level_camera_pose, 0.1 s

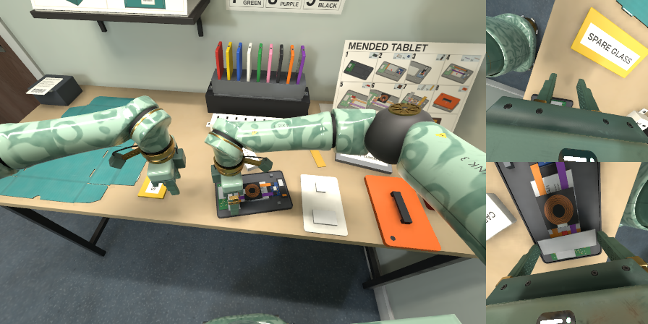R -31 511 300, 0 100 1, 15 1 -99, 110. L -177 464 299, 1 100 1, -14 -1 99, 40. Base. Head -4 52. Camera 535, 0 78 62, 100 0 0
R492628325500600501515501401110 L456616325501600501486499599040 B500500500 E500500

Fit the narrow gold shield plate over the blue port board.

R493625325500600501515501401110
